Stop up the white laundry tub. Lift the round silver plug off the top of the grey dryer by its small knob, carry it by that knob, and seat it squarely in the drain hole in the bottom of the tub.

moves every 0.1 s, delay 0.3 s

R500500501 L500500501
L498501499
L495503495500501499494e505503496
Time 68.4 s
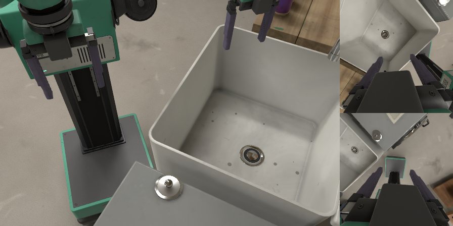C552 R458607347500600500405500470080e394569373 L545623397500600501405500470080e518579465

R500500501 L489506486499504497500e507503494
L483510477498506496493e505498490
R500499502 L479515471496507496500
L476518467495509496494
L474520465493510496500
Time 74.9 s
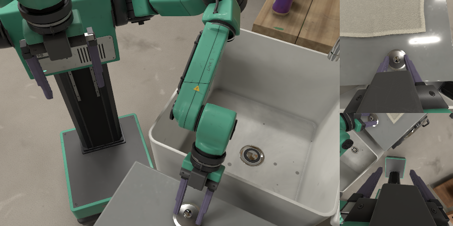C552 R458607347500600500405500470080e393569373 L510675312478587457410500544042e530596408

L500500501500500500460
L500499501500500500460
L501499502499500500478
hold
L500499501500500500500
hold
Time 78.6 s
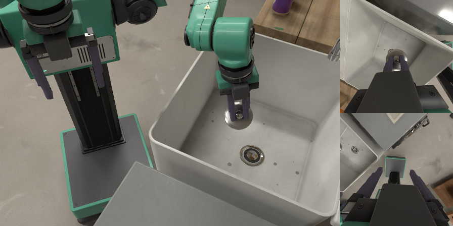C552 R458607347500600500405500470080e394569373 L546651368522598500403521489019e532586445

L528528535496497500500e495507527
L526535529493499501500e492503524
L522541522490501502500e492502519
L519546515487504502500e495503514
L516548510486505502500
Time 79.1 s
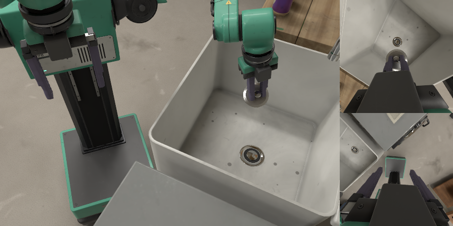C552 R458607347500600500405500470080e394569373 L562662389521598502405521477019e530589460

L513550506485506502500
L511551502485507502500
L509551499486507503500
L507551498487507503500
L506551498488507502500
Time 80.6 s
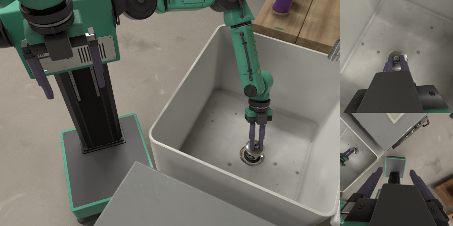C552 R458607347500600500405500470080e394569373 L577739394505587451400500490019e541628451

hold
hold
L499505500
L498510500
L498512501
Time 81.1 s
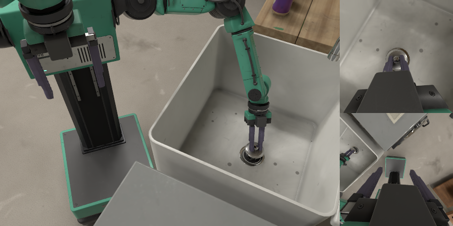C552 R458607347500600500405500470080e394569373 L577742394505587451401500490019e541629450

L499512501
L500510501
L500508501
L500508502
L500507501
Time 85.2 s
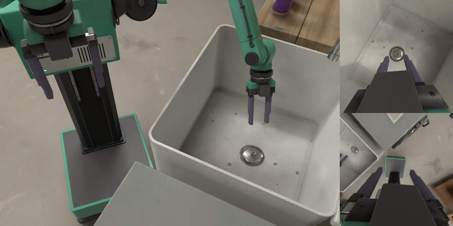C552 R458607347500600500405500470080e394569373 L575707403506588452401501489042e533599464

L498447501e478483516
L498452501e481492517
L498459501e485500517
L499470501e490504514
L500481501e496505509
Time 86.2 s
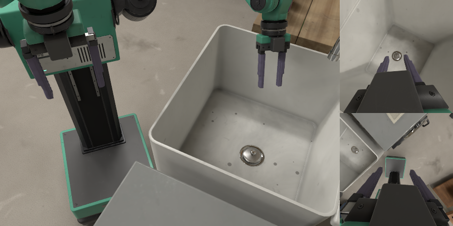C552 R458607347500600500405500470080e394569373 L573669404505588452401500489042e517588477

hold
L500500500
hold
hold
hold
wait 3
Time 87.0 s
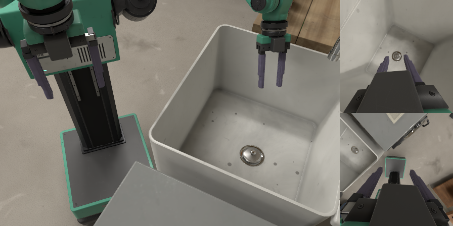C552 R458607347500600500405500470080e394569373 L573669404505587452401500489042e517588477

hold
hold
hold
hold
hold
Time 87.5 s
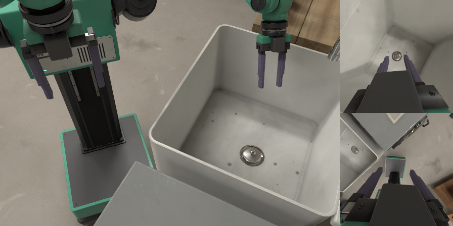C552 R458607347500600500405500470080e394569373 L573669404505587452401500489042e517588477

done
